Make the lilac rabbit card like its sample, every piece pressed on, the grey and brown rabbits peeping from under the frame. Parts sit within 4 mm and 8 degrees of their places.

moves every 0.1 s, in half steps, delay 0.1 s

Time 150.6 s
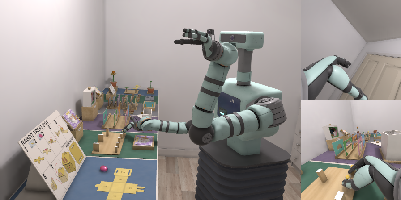C515 R463671679418558503504500600012t513522605i513557605m505537562e572652658 L522511462401491488485533593080t513510603i518411604m503411605e550597491

hold
R502498499t500505500i500497500
Rt500507500i500495500
Ri500495500
Rt500502500i500495500
Rt500501499i500495500
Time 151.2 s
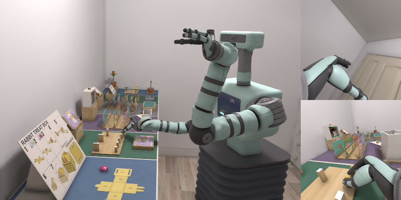C515 R463671679418558503504500600005t513527605i513552606m505537562e572652658 L522511462401491488485533593080t513510603i518411604m503411605e550597491

Ri500495500
Rt500505499i500498499
Rt501509498i501496498m500500498
Rm500500497
Ri501496499
Rt499507498i500495499m500500497
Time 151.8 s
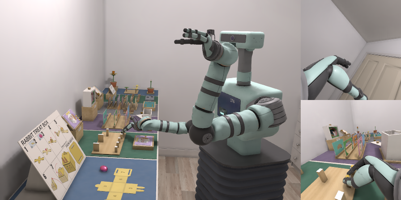C515 R463671679418557503504500600002t514529605i514549605m505537559e572652658 L522511462401491488485533593080t513510603i518411604m503411605e550597491

hold
Rm500500497
Rt499507498i501495498
Ri501494498m500500498
R500498500t499508498m500500498
R500496500
hold
R501494502m500500499
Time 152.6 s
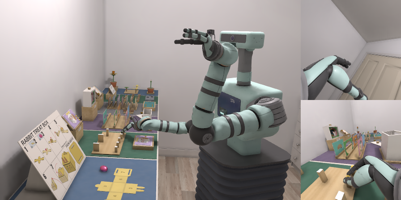C515 R463670679418558503504500600001t513529605i513548605m505537555e571652658 L522511462401491488485533593080t513510603i518411604m503411605e550597491

R503492501t500507498i501495498
R503490501t500506498i500496499
R503490501t500504499i500498499m500500501
R502492499m500500502
R502494499t501503499
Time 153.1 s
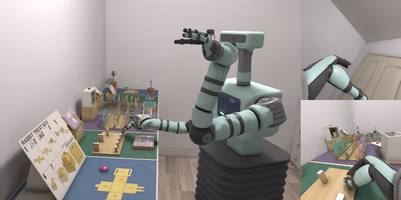C515 R463669679418558503504500600000t512530604i513549605m505537555e571652658 L522511462401491488485533593080t513510603i518411604m503411605e550597491

hold
hold
R525490495
R553486488
R577488482e567512497
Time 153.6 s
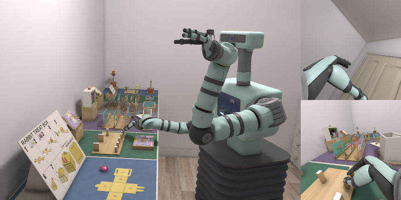C515 R468668678418558503504500600001t513530604i513549605m505537556e577654658 L522511462401491488485533593080t513510603i518411604m503411605e550597491

R592494476e584512494
R599498472e592510487
R601500471t500505499i501495499e595504485
R599498472i501494498e595496485
R593500473t500506498m500500499e590492484
